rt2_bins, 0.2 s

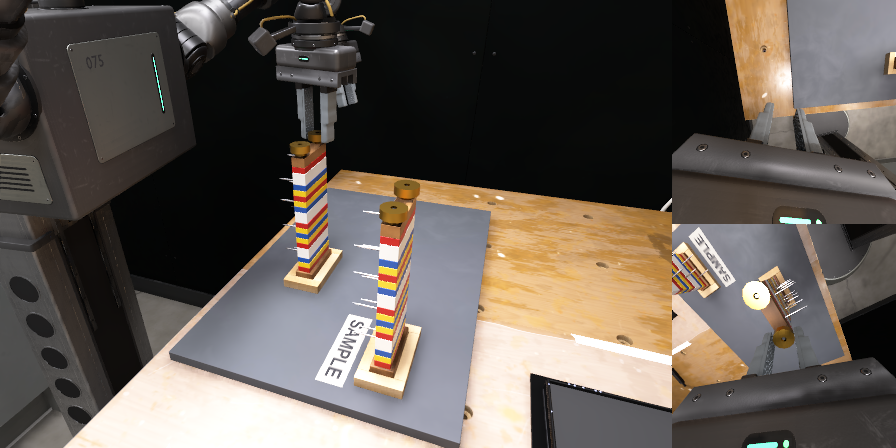R 449 -11 250, 0 0 -100, -91 42 0, 28. L 425 348 219, 27 -13 -95, -44 -90 0, 29. Base. Camera 612 -628 436, -19 86 -48, 98 21 -1

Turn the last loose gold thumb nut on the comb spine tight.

0 128 128 128 128 128 128 216 128 128 128 128 128 128 188 128 128 128
